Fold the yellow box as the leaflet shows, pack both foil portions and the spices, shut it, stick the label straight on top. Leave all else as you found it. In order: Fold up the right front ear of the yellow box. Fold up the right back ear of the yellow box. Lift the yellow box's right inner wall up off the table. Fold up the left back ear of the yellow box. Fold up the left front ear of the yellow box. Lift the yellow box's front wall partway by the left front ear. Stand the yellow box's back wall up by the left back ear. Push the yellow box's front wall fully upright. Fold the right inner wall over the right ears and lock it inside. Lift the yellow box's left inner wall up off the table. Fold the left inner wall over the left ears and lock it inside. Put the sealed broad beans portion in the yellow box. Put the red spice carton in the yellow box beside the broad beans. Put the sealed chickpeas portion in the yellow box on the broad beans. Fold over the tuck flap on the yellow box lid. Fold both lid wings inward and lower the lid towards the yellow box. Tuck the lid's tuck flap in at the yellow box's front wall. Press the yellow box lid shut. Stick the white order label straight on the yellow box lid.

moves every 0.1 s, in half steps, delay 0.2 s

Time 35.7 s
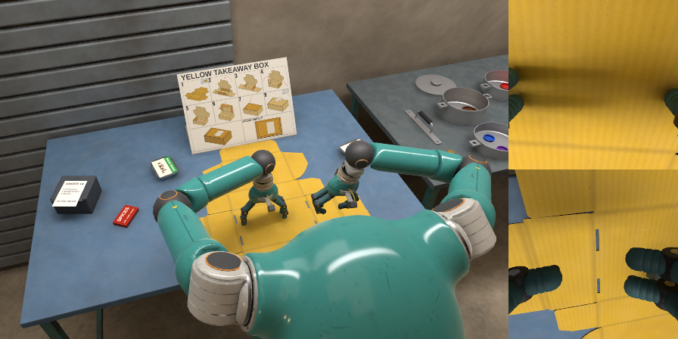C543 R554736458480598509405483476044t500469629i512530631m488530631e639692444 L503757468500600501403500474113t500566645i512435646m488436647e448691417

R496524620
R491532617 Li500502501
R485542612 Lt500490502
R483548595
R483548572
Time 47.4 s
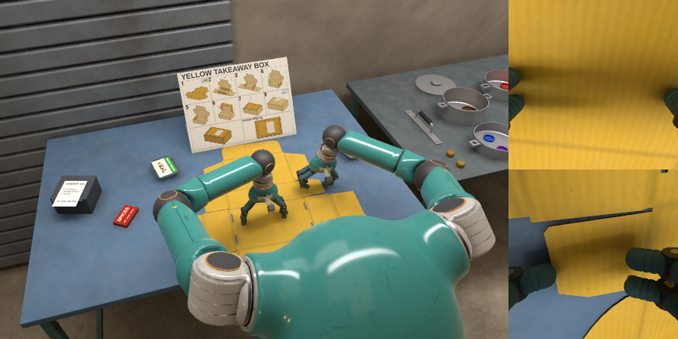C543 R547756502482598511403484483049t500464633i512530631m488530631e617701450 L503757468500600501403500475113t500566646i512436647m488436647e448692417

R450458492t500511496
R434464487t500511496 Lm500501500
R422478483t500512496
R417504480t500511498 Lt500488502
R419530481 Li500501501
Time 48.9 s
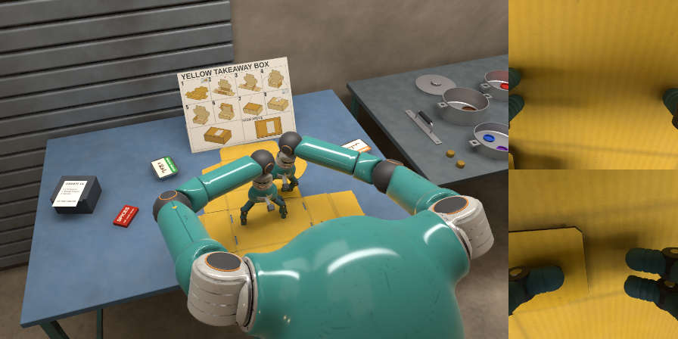C543 R513757496481598511403483483043t500470629i512530631m488530631e589701452 L503757468500600501403500474112t500565646i512436646m488436647e448691417

R511406506e515454519
R534418508t500501500e534458518 Li500500501
R573446513t500501499
R605474507493500500500
R619492496488498499500
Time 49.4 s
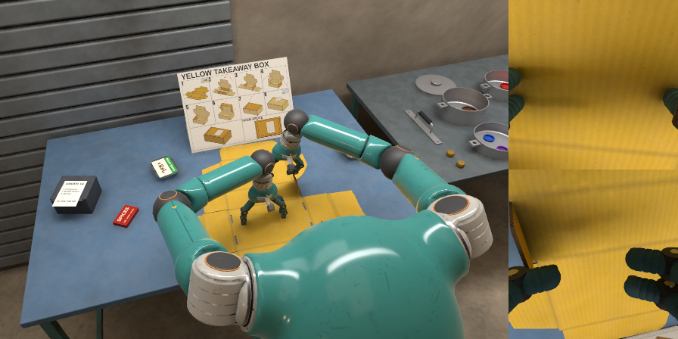C543 R517738497481597511403483482045t500468630i512530631m488530631e594693456 L503757468500600501403500474112t500565646i512436647m488436647e448691417

R619502483487498497500
R616510473485498496500 Lt500492502
R613522468487498497500 Li500499500
R609534463490498497500
R606544457
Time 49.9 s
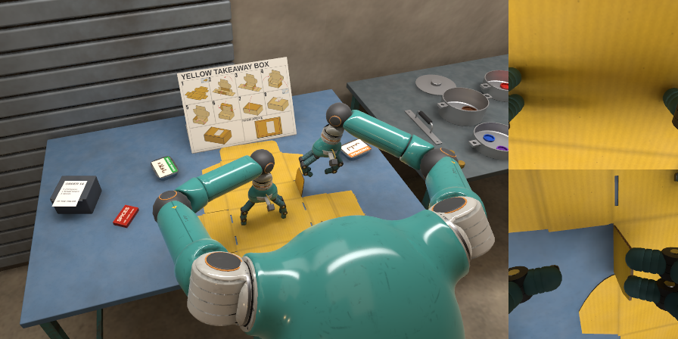C543 R548735493482598502403483483044t500469629i512530631m488530631e620693453 L503757468500600500403500474112t500565646i512437647m488436647e448691417

R597552456496500499500
R584554459
R568546467 Li500498500
R544530478
R519514492
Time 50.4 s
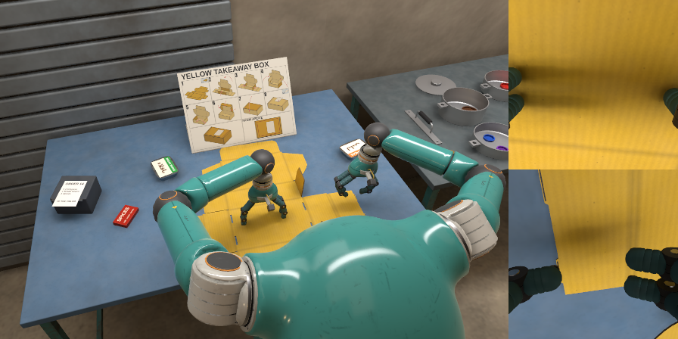C543 R577748480483598497403483483044t500469629i512530631m488530631e645696438 L503757468500600500403500474112t500566646i512437647m488436647e448691417

hold
Li500497500
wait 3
R500504503 Lt500492502
hold
Li500496499
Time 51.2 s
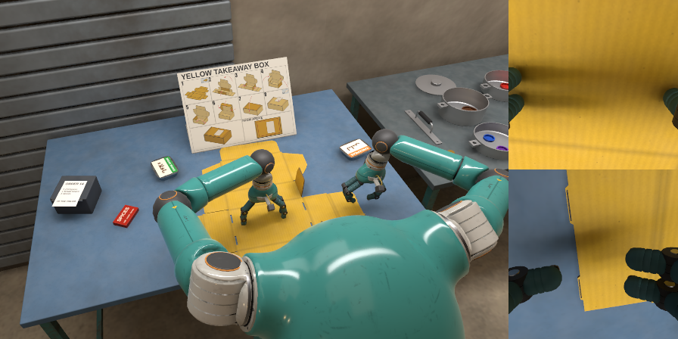C543 R581750478483598497403483483044t500469629i512530631m488530631e650696434 L503757468500600500403500474112t500565646i512437647m488436647e448691417

Lt500493501
hold
R498506503
R494530505500498500500 L500522500i500500501
R490556507500496500500 Lt500492502i500502500
R491558506
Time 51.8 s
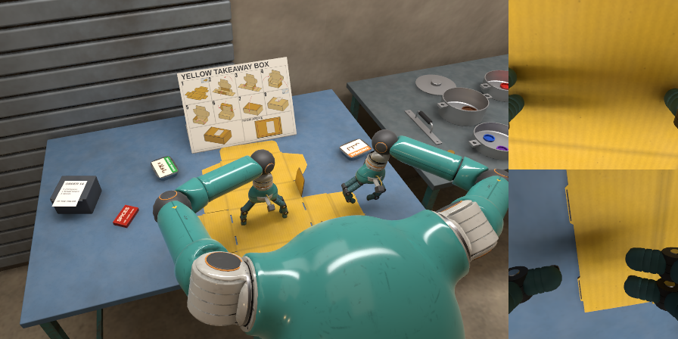C543 R580752478483598497403483483044t500469629i512530631m488530631e650696434 L503757468500600501403500474114t500566645i512433646m488436646e448691417

R489546504 Li500503500
R484526501
R480516497
R476514495t500500503 Lt500491503
R478512496
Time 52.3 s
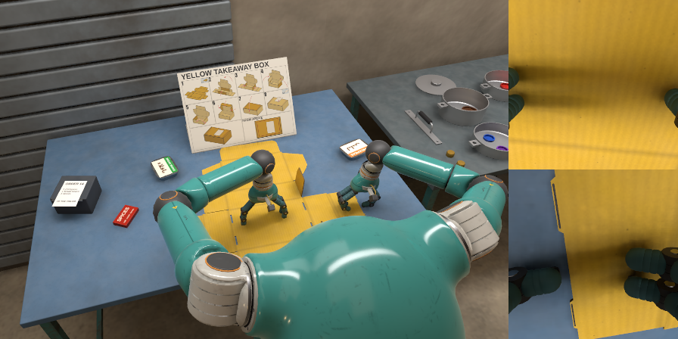C543 R578761479484599498403484481044t500469627i512530631m488530631e646701434 L503757468500600501403500474114t500566645i512435646m488436646e448691417

R485504496t500501504
R488496496
R490486497t500504503 Lt500490502i500502501
R488478499t500506501
R487468497499500504500
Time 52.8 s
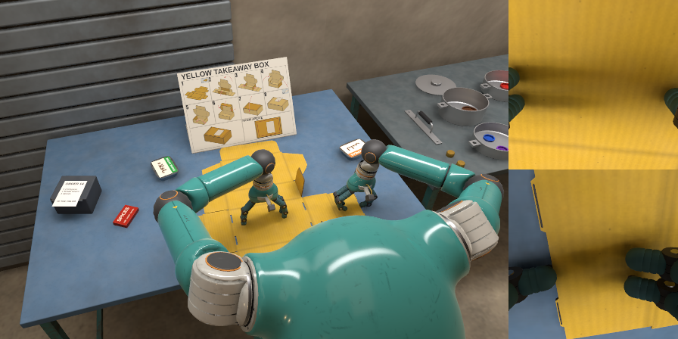C543 R575760478484599497403484481048t500465631i512530631m488530631e644702436 L503757468500600501403500474113t500566646i512435646m488436646e448691417

R484464498498500506500t500509498
R481464498496500512500t500510497
R480466497495498519500t500512496
R478468496495498524500t500513495 Lm500499501
R478474496495500524500t500513495 Lt500490502
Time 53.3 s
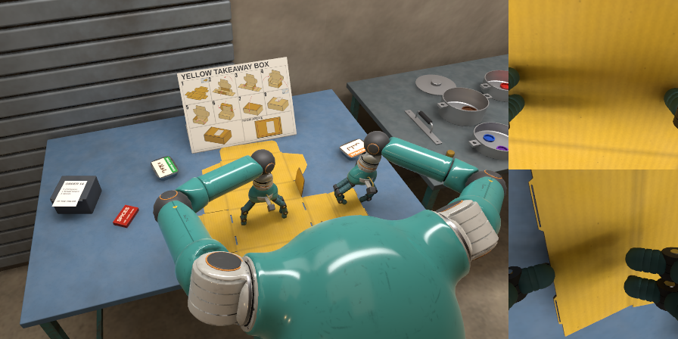C543 R574751478479598496404479482050t500463633i512530631m488530631e645699436 L503757468500600501403500474113t500566646i512435646m488436646e448691417

R496496499497500510500t500512495
R516520505501498496500t500511497 Li500502501
R530534507503498487500t500507498 Lt500490502m500499500
R530536507502500484500t500504500
R522534507502500484500t500501500
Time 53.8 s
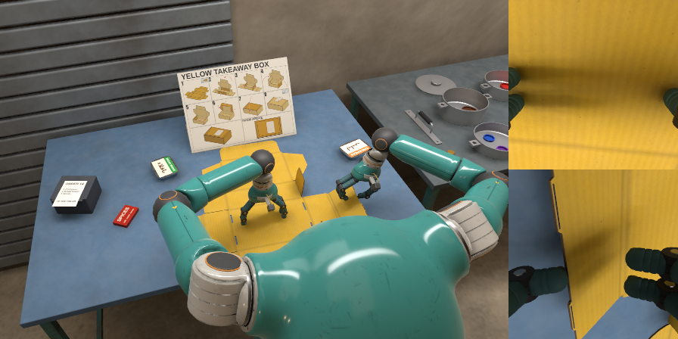C543 R575749478473596495406472481038t500475627i512530631m488530631e649698434 L503757468500600501403500474113t500565646i512436647m488436647e448691417

R515526507503500487500t500494502
R509516504t500492502
R503506502t500493502
Lm500500499
Li500502500
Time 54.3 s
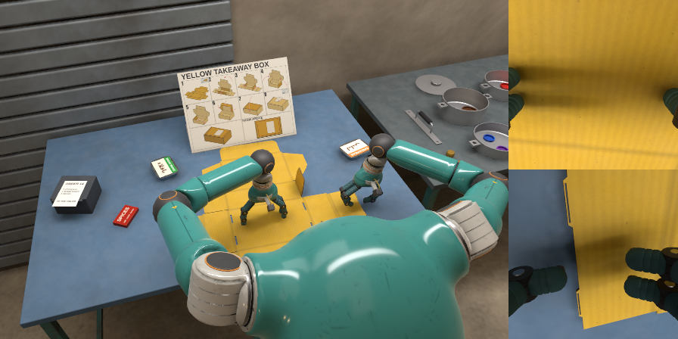C543 R580756479483598497403482481040t500473628i512530631m488530631e648699434 L503757468500600501403500474113t500565646i512436647m488436647e448691417

R499504502
R496522502 L500522500
R493538502
R490536500 Li500503501
R486524499 Lm500500501
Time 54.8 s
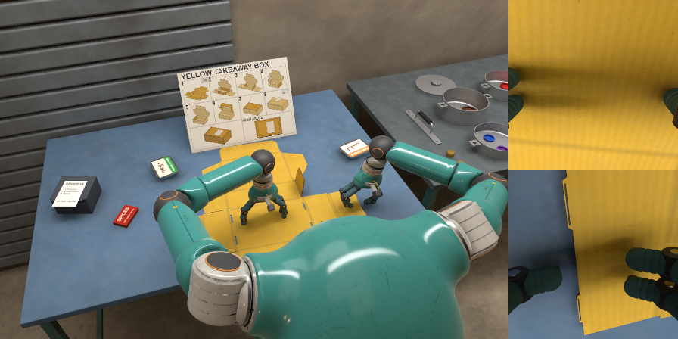C543 R580759479483598497403482481044t500469629i512530631m488530631e648700434 L503757468500600500403500474113t500566646i512436646m488436646e448691417

R482518497500500500500 Lt500490501
R479516494
R479514494t500500503
R482512497t500500504
R485504496 Lm500501500
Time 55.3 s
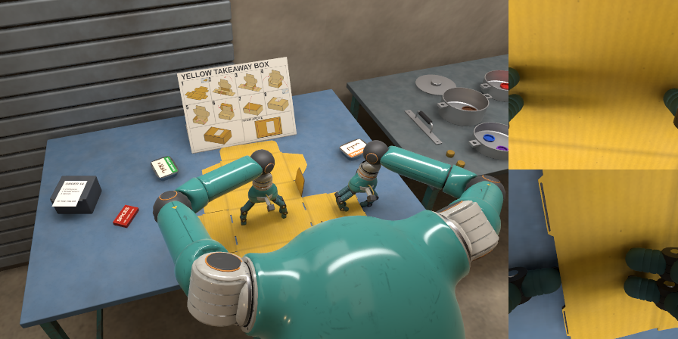C543 R576761479484599498403484481044t500469627i512530631m488530631e645702435 L503757468500600501403500474113t500565645i512435646m488435647e448691417

R488496496t500502504 Lt500490502
R490486497t500504503
R491476498 Lt500490503m500501501
R488464499t500507499
R484456498t500508498
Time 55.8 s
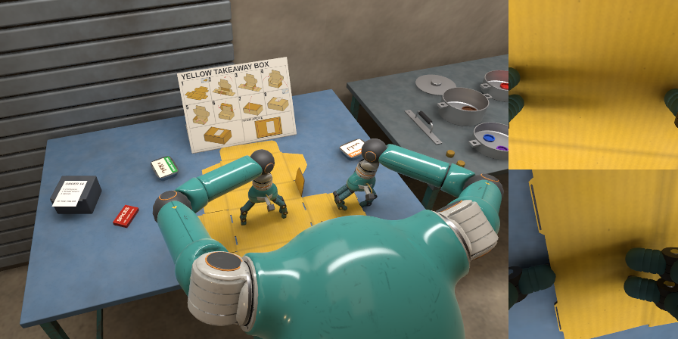C543 R575759478484599497403484481049t500464632i512530631m488530631e644702436 L503757468500600500403500474113t500566645i512436646m488436646e448692417

R477448497t500509497 Lt500489503
R469442494 Li500503501
R458438493t500507497
R444436490
R436438489
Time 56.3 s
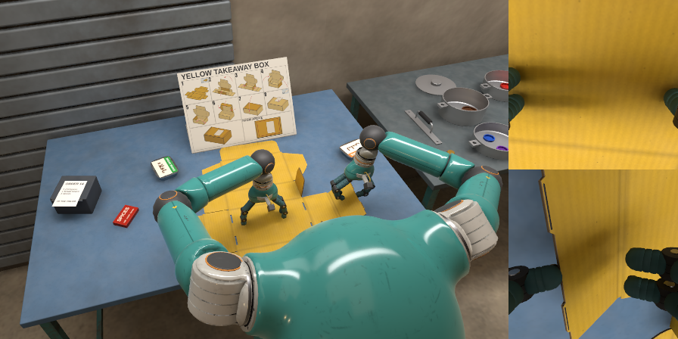C543 R572747477483599497403483481044t500469631i512530631m488530631e643697439 L503757468500600501403500474113t500566646i512436647m488436647e448691417

R430442487
R421452485t500501499
R417462484
R414476484t500499500
R414486484499500502500 Lm500501500
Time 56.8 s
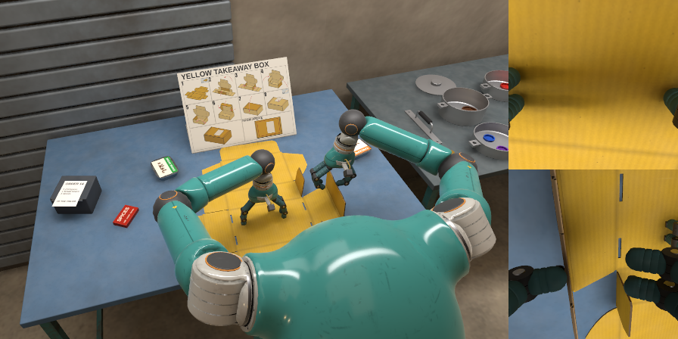C543 R554730474483599497403483481040t500473629i512530631m488530631e630694448 L503757468500600501403500474113t500566646i512436647m488436647e448691417

R418496485496500515500t500499501
R425504486494500531500t500498501
R437514490489500547500 Li500503501
R446522491486500557500t500498501
R461526495490502550500t500498501
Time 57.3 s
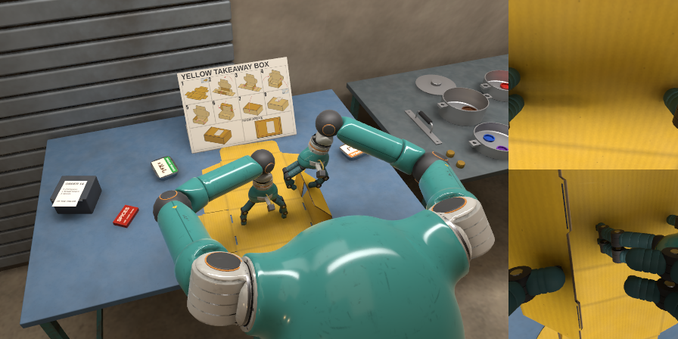C543 R530727469469595494407468481042t500471629i512530631m488530631e615696453 L503757468500600500403500474113t500566646i512436647m488436647e448691417

R472524497493502535500t500497502
R484518501495500519500
R498508503498500506500
R515482507502500494500
R533456510504500485500t500498500
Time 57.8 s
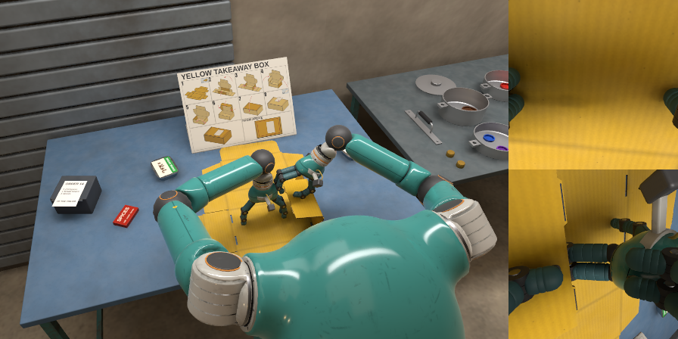C543 R521731467440579488422439485043t500470630i512530631m488530631e620710444 L503757468500600500403500474113t500566646i512436647m488436647e448691417

R543440513503500482500
R545438514503500482500 L500518500
R539446512503500487500 L500496500t500490502
R531458509502500491500 L500472500
R519476505t500501500 L502454501t500495500i500500501
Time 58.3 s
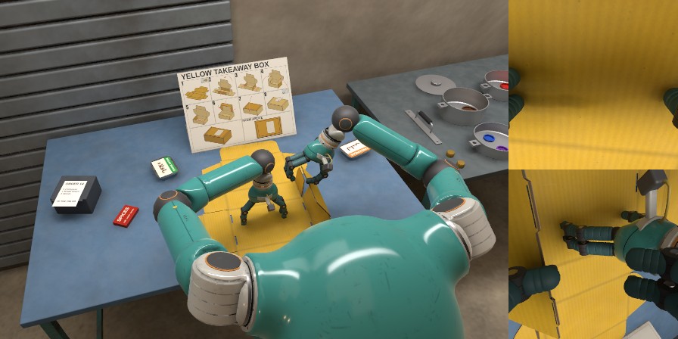C543 R530719469450586490416449483045t500468630i512530631m488530631e622700449 L503757468500600500403500474113t500566646i512436647m488436647e448691417

R507492500500500497500 L500456500t500505499i500498500m500499500
L498478499t500508498i500498499
L500494500
Lt500504499
hold
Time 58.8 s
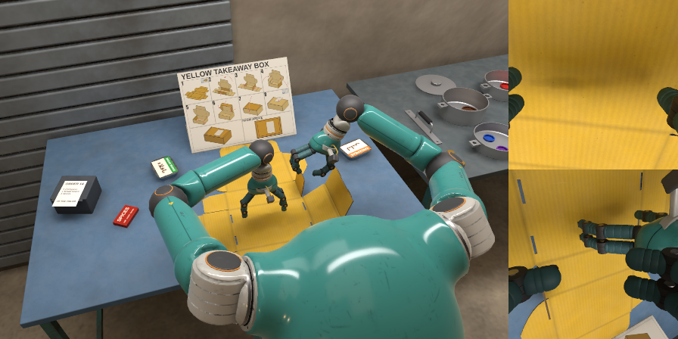C543 R534713470454588491413453483045t500468630i512530631m488530631e623695451 L503748468501600501403501474109t500562646i512437647m488436647e446687418

hold
Lt500501500
L498506499
R500502497
hold
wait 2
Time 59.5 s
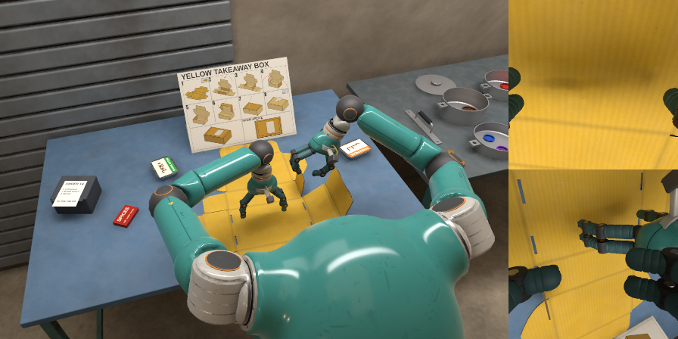C543 R534713470454588491413453483044t500468630i512530631m488530631e623695451 L503748468501600500403501474113t500565646i512436647m488436647e446688418

Li500499500
Lt500503500i500497500m500497500
Lt500506500i500493500m500494500
Lt500507501i500492500m500492500
Lt500506500i500493500m500494500
R500502500 Lt500504500
Lm500499500
hold
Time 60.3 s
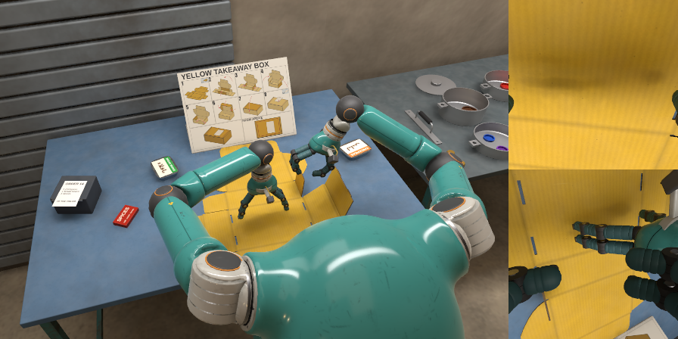C543 R534713470454588491413453483044t500468630i512530631m488530631e623695451 L503748468501600500403501474126t500574646i512426646m488427646e446688418

hold
R477512500504500485500t500496504i500508508m500508508 L477500507503500500500t500491500i500509500m500509500
R454522500507500468500t500491511i500511514m500511514 L452500516505502496500t500488500i500512500m500512500
R436530499507500458500t500478515i500518514m500518514 L436498521506502495500t500489500i500512500m500512500e459488478
R434538497510500454500t500474511i500524509m500525509e387452529 L430498522506502495500t500491499i500511499m500511499
R446548499510500460500t500477505m500519503e403454519 L428498525508502493500t500493500i500511500m500511500
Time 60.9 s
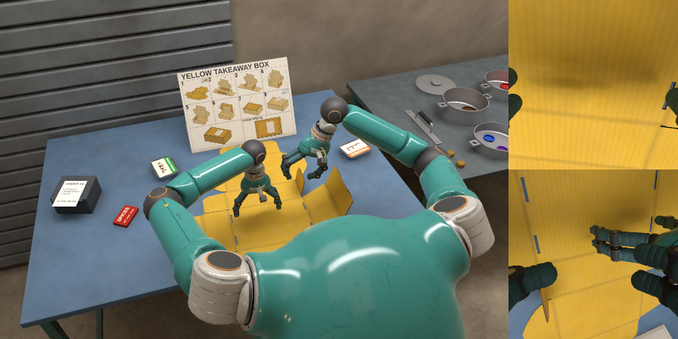C543 R530715470464593493409464482055t500465634i512537638m488537638e615692454 L498748470502600502403503475117t500568646i512433647m488434647e443687416

R459556501509500469500i500515501m500515501e421476505 L428498525508502493500t500494500i500512500m500512500
R473564499504500478500t500493500 L428498525509502494500t500494499i500512500m500512499
R483564499503500490500m500504500 L428496525508502496500t500493499i500512496m500512495
R491564498501500496500t500499500 L426498524508502496500t500493499i500512491m500512490
R498562499 L431496525509504494500t500492500i500513485m500514485
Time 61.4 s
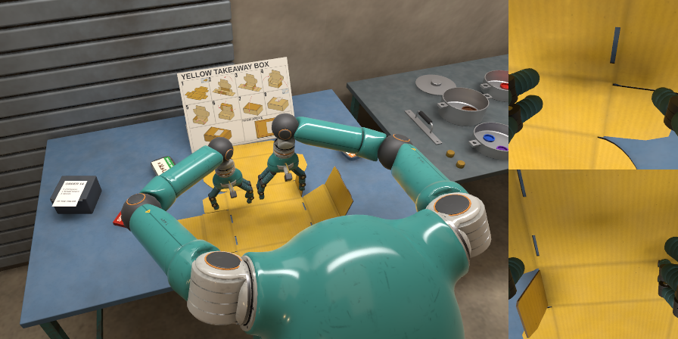C543 R517731470498600499402498481112t500435646i512564647m488564647e591685458 L477747477509599510403511478085t500555646i512452646m488453646e433685409

R500558500 L433500522506502495500t500491498i500511488m500510489
R500552500 L440504519506502495500t500490493i500504493m500504493
R500542500 L460514512t500490490i500503497m500502498
R500532500 L478522509503500500500t500488486
R500520500 L490518503t500489495i500502499m500504499
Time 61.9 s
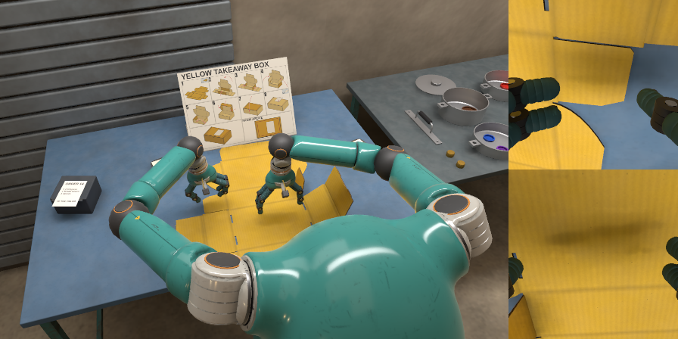C543 R516746470499600499402499481113t500434646i512564647m488564647e589693456 L460747484514598516403517481055t500541641i512469631m488469631e427685404

Lt500502501i500501500m500501500
L500500500t500501499
Lt500500496
Lt500497498i500502500m500501500
Lt500493498i500506498m500506498
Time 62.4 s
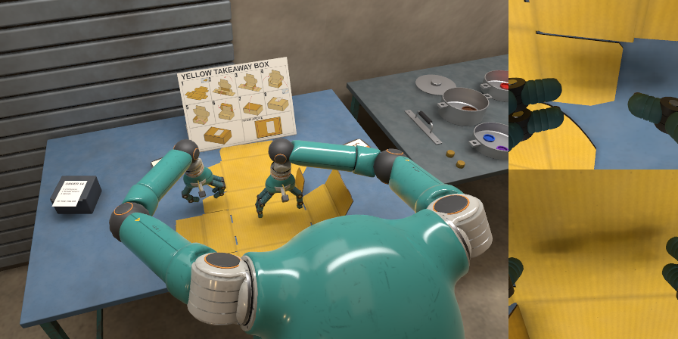C543 R516750470499600500402499481113t500434646i512564647m488564647e589695455 L458750484514598517403517481045t500533632i512470631m488471631e427686404

R500498500 L502498501t500500499i500501500m500501500
R500496500 Lt500500498i500498500m500498500
Lm500496501
L500500500
hold
hold
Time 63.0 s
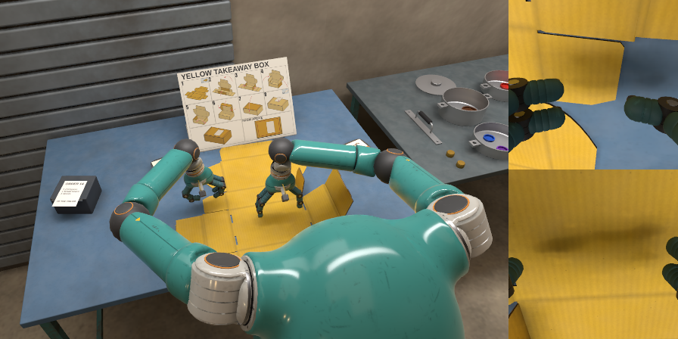C543 R516749470499600500402499481113t500434646i512564647m488564647e590695455 L458750485514598517403517481042t500531630i512471630m488472630e427686404

R500516500 L496528499
R500532500 L493556500
R501538498 L496562499
R500532500 L503544502
R500528500 L513524503
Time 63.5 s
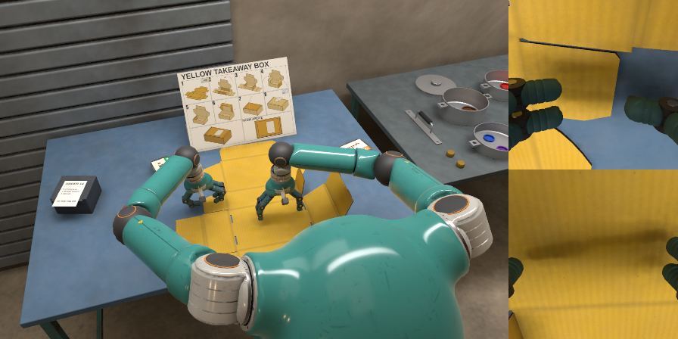C543 R516754470499600500402499481113t500434646i512564647m488564647e589696454 L457758484514598516403517481043t500531629i512471630m488471630e428689404

R500522500 L520512503
L523512503t500501502
L520510503
Rt500502501 L516502502t500500503
L512492501
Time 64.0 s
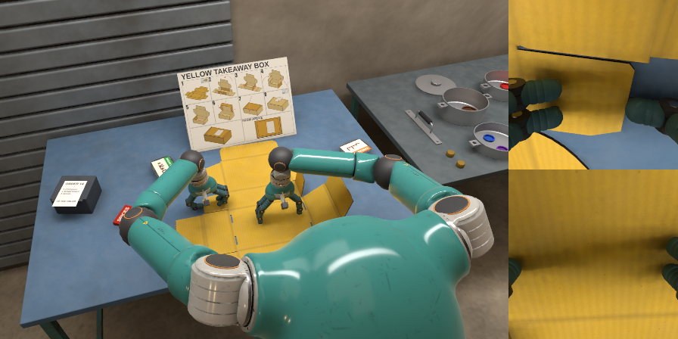C543 R516757470499600500402499481114t500433645i512564647m488564647e589698453 L460760485513598517403516480044t500532628i512471630m488471630e431692405

Rt500503501 L510484503501500496500
L510476503t500495501
R504518501t500504501 L512464504t500493499e493478502
L519458505t500492499
L530456507t500491498
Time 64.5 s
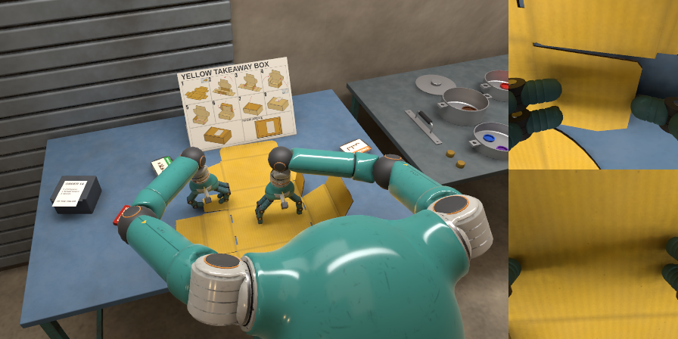C543 R516757470499600500402499481114t500433645i512564647m488564647e589698453 L461758485513598517403517480048t500536632i512471630m488471630e430691405

Rt500504501i500501500 L543456510t500490497
Rt500505501 L557458514t500489496
Rt500506501i500501499 L573468516t500488496
L581490516
R500516500t500507502m500501500 L583514516t500492500
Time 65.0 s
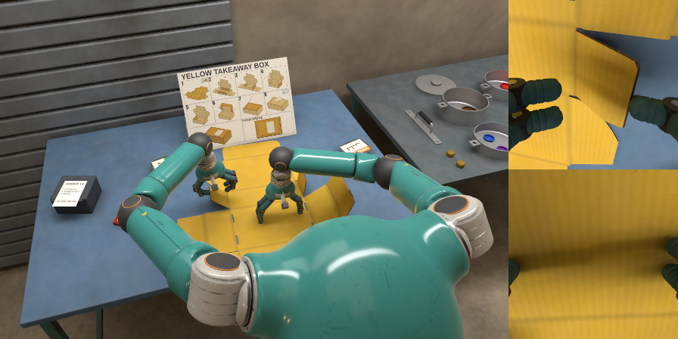C543 R516757470499600500402499481115t500432645i512564647m488564647e589698453 L467746487513598517403516480047t500534630i512471630m488471630e431685408

L576536513t500499504
Rt500507502i500499501 L564546511t500505505
Rt500508502 L555538514t500505503
L547544514t500505503
L534544508t500505502
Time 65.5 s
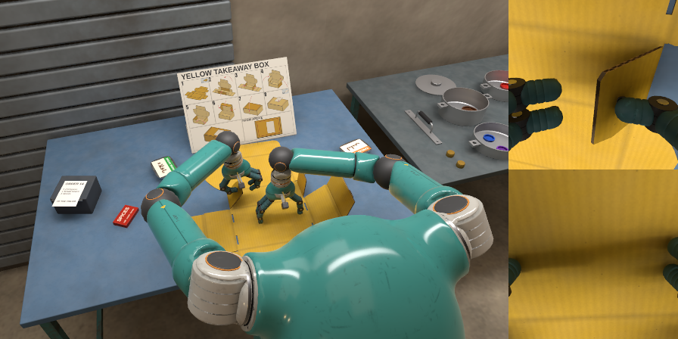C543 R516757470499600500402499481115t500433645i512565646m488565646e589698453 L488749491514598517403517481037t500525628i512471630m488470630e442687415

Rt500509502m500499500 L521536506t500505501
L508522503t500504501
L502502501e499494502
Rt500510502 L499470502t500502501e488478503
L496434502
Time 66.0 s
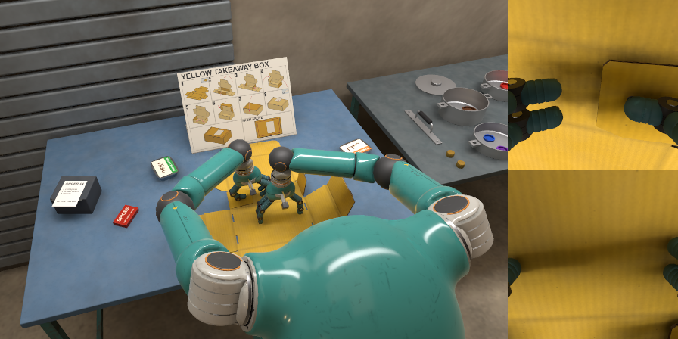C543 R516757470499600500402499481115t500433645i512565646m488565646e589698453 L495757492514598517403517481043t500531630i512471630m488470630e450692418

Ri500498501 L492412501
Rm500499501 L481408498t500499499
Rt500511503 L450430490
Rm500498501 L418456475
Ri500497501 L404482451
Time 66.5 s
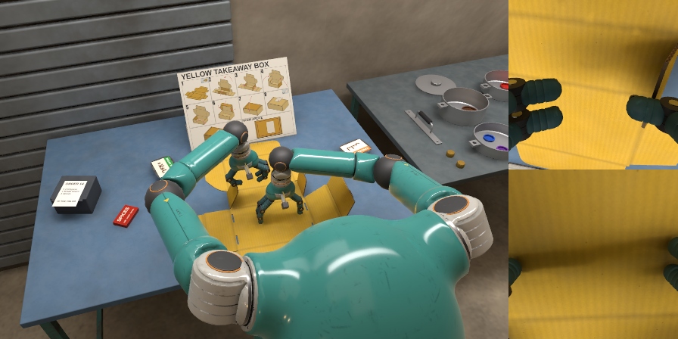C543 R516757470499600500402499481115t500434645i512565646m488565646e589699453 L492738491514597518403517481045t500532630i512471630m488470630e445683418

L408496430t500499500e412492428
Rt500511502 L425506410e415492417
Ri500497501 L448510397
Rt500512502m500498501 L469516389
Ri500496501 L485520385
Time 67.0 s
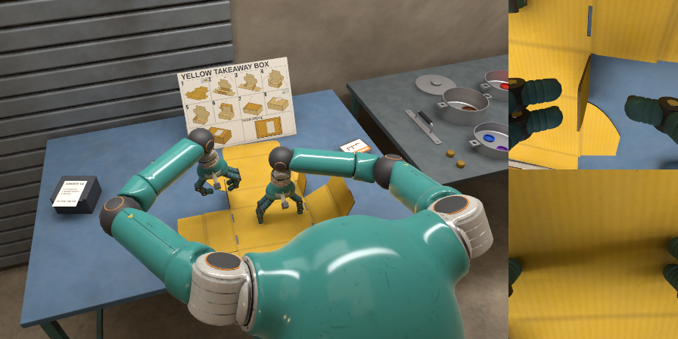C543 R516757470500600500402500481114t500434646i512565647m488565647e589698453 L471734476514597518403517481044t500531630i512471630m488470630e424680402

Rm500497501 L495524385
L500526384
L504536390
Rt500512502 L508546398
L512546419
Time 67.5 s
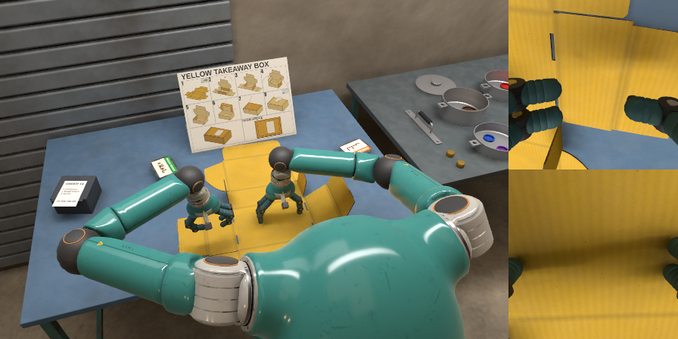C543 R516757470500600500402500481113t500434646i512565647m488565647e589698453 L466740442513597518403517481043t500531630i512471630m488470630e408678379

L509540442
Ri500495501 L506524472
L502510491
Rm500497500
hold
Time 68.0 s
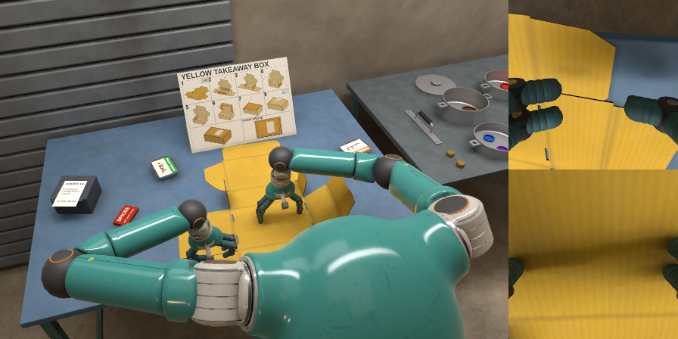C543 R516757470500600500402500481112t500435646i512565647m488565647e589698453 L468750425514597518403517481043t500531630i512471630m488470630e405680366

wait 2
Ri500495501 L498502503
Rt500511502 L496502505
hold
Rm500498501
hold
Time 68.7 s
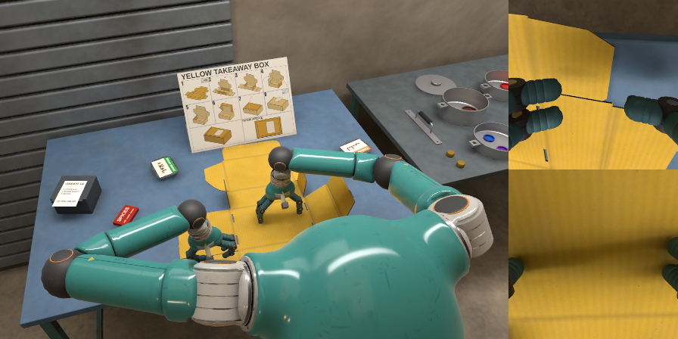C543 R516757470500600500402500481112t500435646i512564646m488564646e589698453 L468750426514598517403517481043t500531630i512471630m488470630e405680366

hold
R500520500 L502524501500502500500
R500522500m500498501 L503546502e505522506
L504554505498502499500
Rt500510501 L504548505
L508534503
L512518504
